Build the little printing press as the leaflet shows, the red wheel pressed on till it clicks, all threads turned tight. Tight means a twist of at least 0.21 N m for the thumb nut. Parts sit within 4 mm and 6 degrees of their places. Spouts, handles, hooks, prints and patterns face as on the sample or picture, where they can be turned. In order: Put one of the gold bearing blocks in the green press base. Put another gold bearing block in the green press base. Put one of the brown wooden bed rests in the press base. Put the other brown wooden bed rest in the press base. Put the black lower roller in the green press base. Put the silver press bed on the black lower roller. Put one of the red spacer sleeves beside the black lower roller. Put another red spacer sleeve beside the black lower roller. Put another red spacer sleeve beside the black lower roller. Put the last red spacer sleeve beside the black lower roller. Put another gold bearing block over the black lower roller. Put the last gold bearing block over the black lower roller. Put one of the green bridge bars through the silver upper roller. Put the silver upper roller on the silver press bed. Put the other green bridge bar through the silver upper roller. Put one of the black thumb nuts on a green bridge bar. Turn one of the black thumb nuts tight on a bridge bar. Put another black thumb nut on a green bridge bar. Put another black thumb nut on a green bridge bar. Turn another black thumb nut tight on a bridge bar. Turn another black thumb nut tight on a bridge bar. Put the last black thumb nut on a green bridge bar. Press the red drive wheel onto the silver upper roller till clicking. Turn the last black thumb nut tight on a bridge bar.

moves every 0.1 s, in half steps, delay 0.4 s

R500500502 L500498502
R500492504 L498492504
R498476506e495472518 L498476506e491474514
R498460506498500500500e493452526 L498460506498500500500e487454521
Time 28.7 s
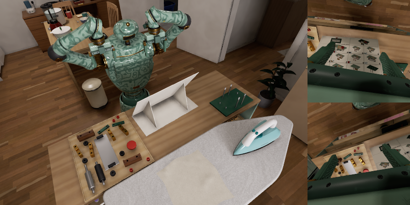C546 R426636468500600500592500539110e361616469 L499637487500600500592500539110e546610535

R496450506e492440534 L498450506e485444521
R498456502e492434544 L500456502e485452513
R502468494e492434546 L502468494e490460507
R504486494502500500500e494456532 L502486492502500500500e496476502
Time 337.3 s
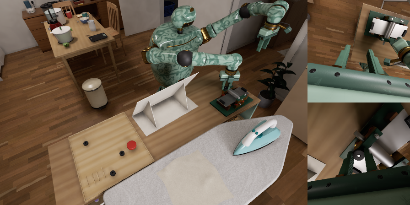C546 R612697468500600501598500481026e540633463 L659643488500600500413500450042e652609558

R498500500500610500500
R498500502500610502500
R498500502500612502500
R498498502498612502500
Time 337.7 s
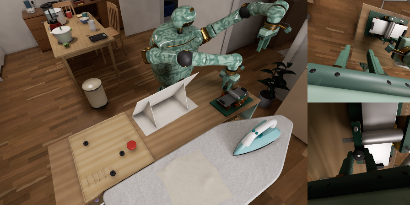C546 R612698468500600501553501415026e540633463 L659642488500600500413500450042e652609558

R498498502498610502500
R498498502498612500500
R498498502498610500500
R498498502500610502500
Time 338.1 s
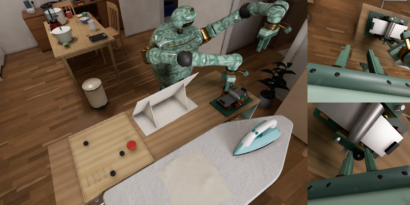C546 R612698468500600501475501403026e540633462 L659643488500600500413500450042e652609558

R498498502500612502500
R498498502500608502500
R498498502500584502500
R498498502500564502500
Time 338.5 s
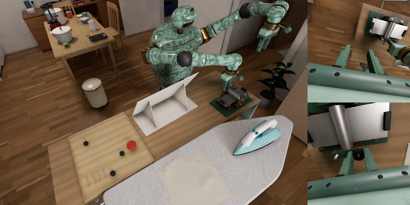C546 R612698468500600501413501451026e540633462 L659643488500600500413500450042e652609558

R498498502500554502500
R498498502500550500500
R500498502500550500500
R500498502500550500500
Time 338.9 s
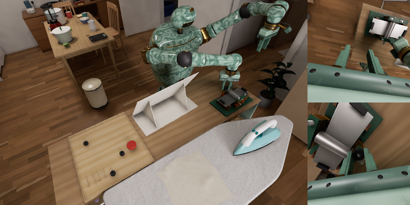C546 R612698468500600501403500523026e540633462 L659642488500600500413500450042e652609558

R500498502500550500500
R500498502500546500500
R500498502500536500500
R500498502500526500500
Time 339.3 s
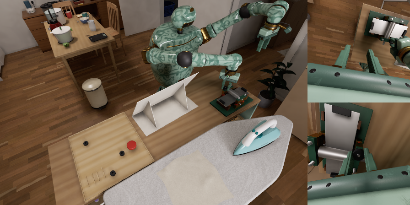C546 R612698468500600501418500558026e540634462 L659642488500600500413500450042e652609558

R500498502500494500500
hold
hold
hold
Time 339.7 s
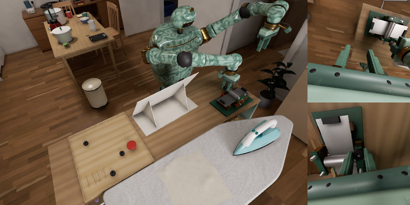C546 R612698468500600501440499580026e540634462 L659642488500600500413500450042e652609558

hold
R498498500500502500500
R498498500500506500500
hold
hold
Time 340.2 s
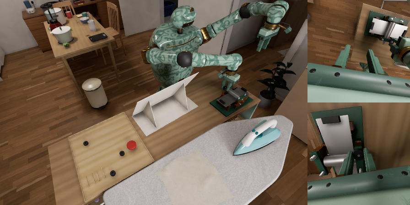C546 R612698468500600501438499579025e540634462 L659642488500600500413500450042e652609558

R498498500500504500513
hold
hold
R500500502500500500500
R500498502
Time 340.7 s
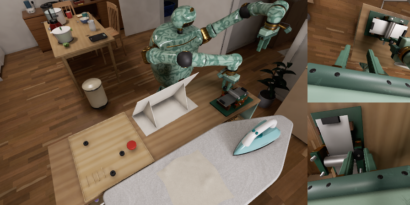C546 R612698468500600501440499580025e540634462 L659642488500600500413500450042e652609558

R500484502
R500464502500498500500
R498434500500490500500
R494410498500480500500
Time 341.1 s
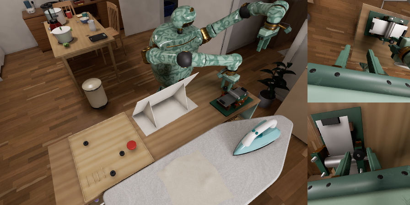C546 R612698468500600501441499580038e540634462 L659642488500600500413500450042e652609558

R470404492500474500500
R445412489500470500503
R425422482500470500500
R415432479500472500500
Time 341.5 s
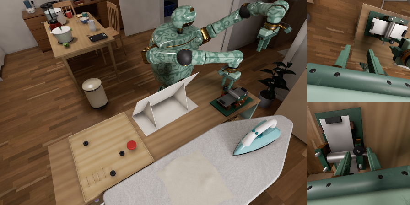C546 R612690468500600501438499579038e539630463 L659643488500600500413500450042e652609558

R411438479500474502500
R411442479500474502500
R409444479500474502500
R407444477500474500500
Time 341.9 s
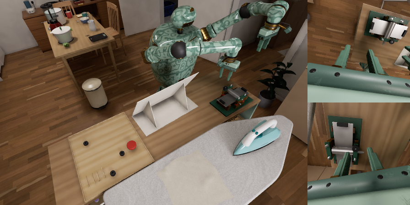C546 R600670465500600500422500562041e524615460 L659642488500600500413500450042e652609558

R405442477500474500500
R407444479502476502500
R413450479502478502500
R423456482500480502500
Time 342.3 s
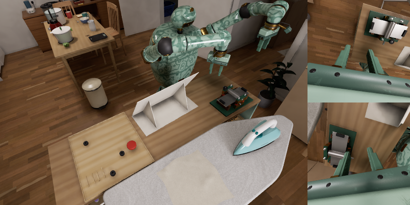C546 R584659461500600500412500548041e511609457 L659642488500600500413500450042e652609558

R443466487500484502500
R464478492500490502500
R484490495
hold
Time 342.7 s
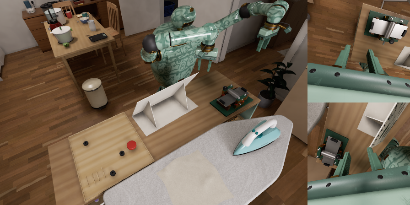C546 R565648456501600500405501531041e492604457 L659642488500600500413500450042e652609558

R498500500
hold
hold
hold
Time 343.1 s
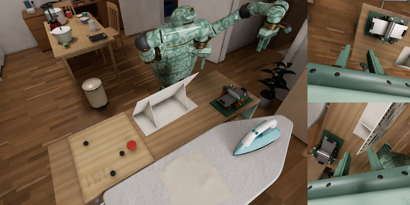C546 R556642454500600500403500523041e485603458 L659642488500600500413500450042e652609558

B500499500
B500496500
B499492500
B498487500
B498483500
B498478500
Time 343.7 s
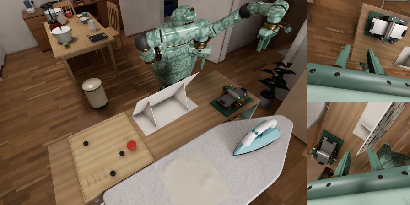C546 R556642453500600500403500524041e484603458 L659643488500600500413500450042e652609557

B497474500
B497470500
B496466500
B496462500
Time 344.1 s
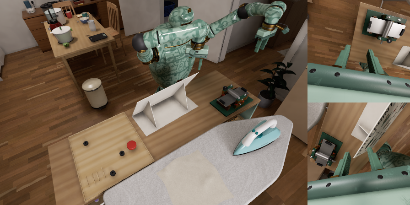C546 R552642452500600500403500524041e480603456 L654642486500600500413500450042e648609556

B496459500
B495455500
B495452500
B495450500
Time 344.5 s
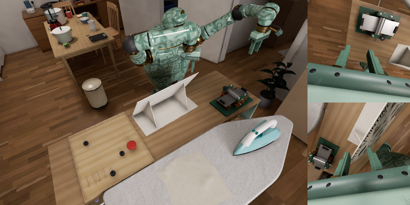C546 R540642447500600500403500524041e469603451 L643643481500600500413500450042e636609550

B494447500
B493443500
B494441500
B494440500
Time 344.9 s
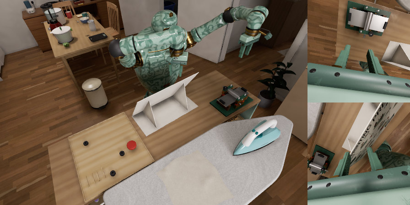C546 R523642439500600500403500524041e451603443 L625643474500600500413500450042e619609543

B493438500
B493436500
B493436500
B493435500
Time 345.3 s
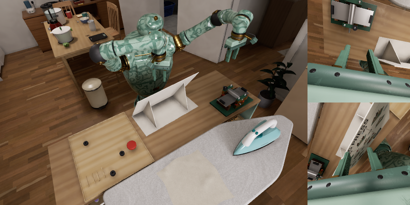C546 R501642430500600500403500524041e429603434 L603642464500600500413500450042e597609533

B493434500
B493433500
B493434500
B493434500
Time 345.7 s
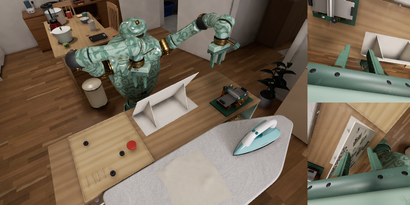C546 R476642419500600500403500524041e405603423 L578642453500600500413500450042e572609523

B493436500
B493436501
B494438501
B494440500
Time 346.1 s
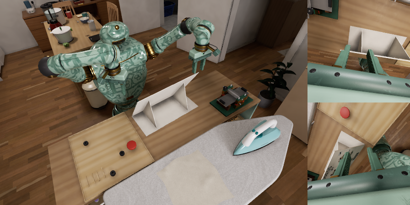C546 R450642407500600500403500524041e378603412 L552642442500600500413500450042e546609511

B494442499
B493444500
B494446500
B494449500
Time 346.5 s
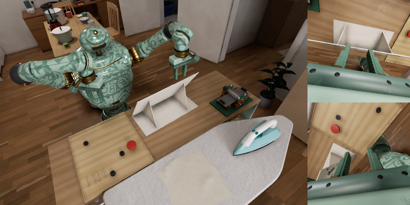C546 R425642396500600500403500524041e353603401 L527642431500600500413500450042e521609501

B495452500
B495454500
B496458500
B496461500
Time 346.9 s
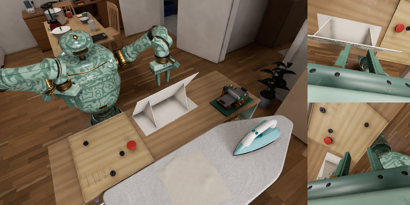C546 R402642387500600500403500524041e331603391 L504642421500600500413500450042e498609491

B496466500
B497469500
B497474500
B498478500
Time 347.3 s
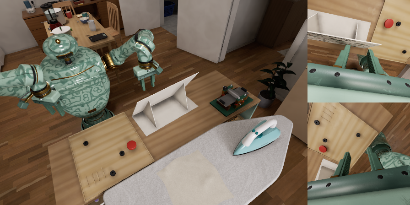C546 R384642379500600500403500524041e313603383 L486642413500600500413500450042e480609483

B498482500
B499486500
B499491500
B499495500
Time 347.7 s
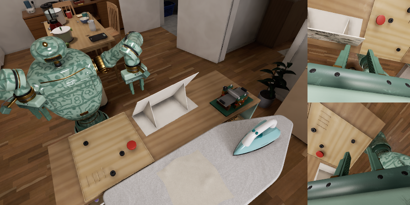C546 R372642373500600500403500524041e301603378 L474642408500600500413500450042e468609478

hold
hold
hold
hold
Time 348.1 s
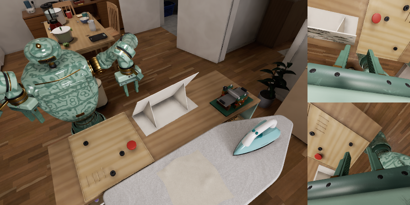C546 R366642371500600500403500524041e295603375 L468642405500600500413500450042e462609475

R506510504500496500500 L491506487
R515526511500492500500 L481512473
R529548518500484500500 L471524448
R539566524500478500500 L460536428
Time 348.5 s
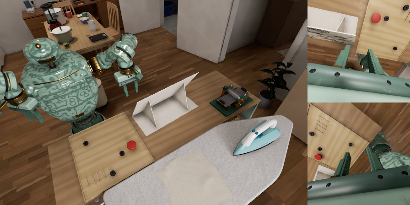C546 R366642371500600500403500524041e294603375 L468642406500600500413500450042e462609475

R547580529500474500500 L450542417
R549582529500472498500 L450544415498500500500
R548582531500472498500 L450546417
R546584531500472498500 L452552419
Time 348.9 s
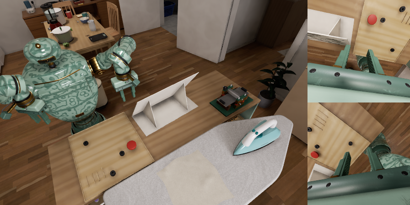C546 R370650373500600500401500515041e297605373 L464646398500600500413500450042e461610470

R545588528500472498500 L456564424
R541590524500474500500 L462576432
R533592520500474500500 L469586446
R525596517500474498500 L478596461
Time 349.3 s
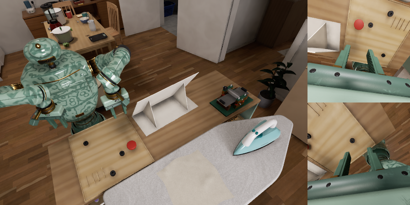C546 R381668379500600500400500495041e307612369 L453656380500600500413500450042e455614453

R513590511502478498500 L489604479
R504578504502484500500 L494606494498500498500
R500558502500490500500 L498602500
R498536502 L500592502498500500500
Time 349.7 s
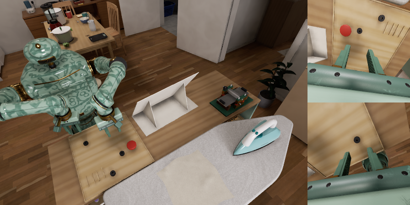C546 R389687384500600500403500476041e318621366 L445674367500600500413500450042e450623440

R498518500 L500568502
R498508500 L500544502
L500522500
L500510502
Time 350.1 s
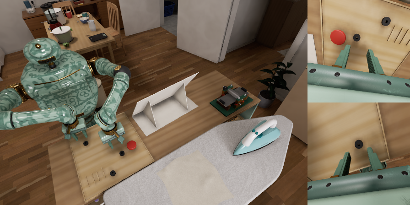C546 R390703385500600501406500466041e322632363 L444698365500600499413500450042e454638437

hold
hold
L500498500
hold
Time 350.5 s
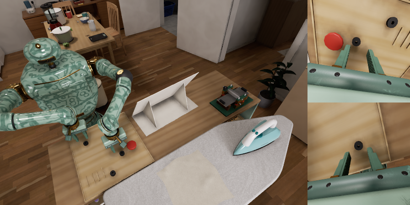C546 R390704385500600501406500466041e322632363 L444705365500600499413500450042e455641437

R500502502 L500502502
R500512504 L504512504
R500528508 L508526506502500500500
R498544506 L506546504
R498554504 L502560502
R498548500 L500552502
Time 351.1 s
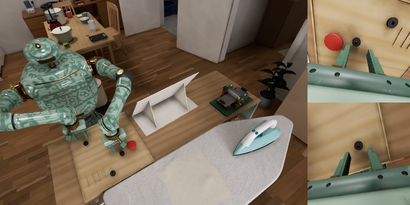C546 R390704385500600501406500466041e322632363 L444705365500600499413500450042e455642437

R500534500 L500538502
R500522502 L500524502
R498516502 L498516500
L498508500
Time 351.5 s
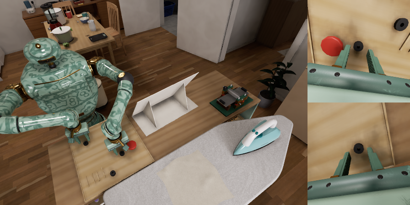C546 R390713386500600501406500466041e324638362 L446714366500600500413500450042e456647437

R500502500
L500498502
R500498502500498500460 L500498502500500500460
hold
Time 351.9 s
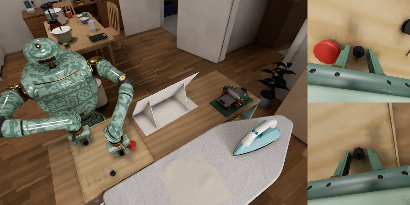C546 R390719386500600501406500466041e325641361 L446720366500600500413500450042e456650436

hold
hold
hold
hold
